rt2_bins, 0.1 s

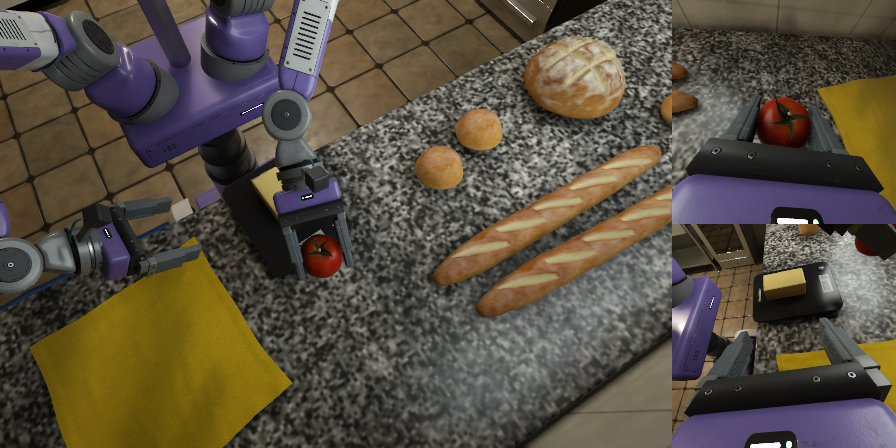R 458 -152 112, -7 82 -57, 100 9 0, 94. L 635 21 115, 80 -22 -55, -27 -96 0, 63. Camera 841 -53 724, -38 18 -91, 51 86 -4

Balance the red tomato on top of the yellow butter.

0 128 128 128 128 128 128 0 109 128 128 128 128 125 93
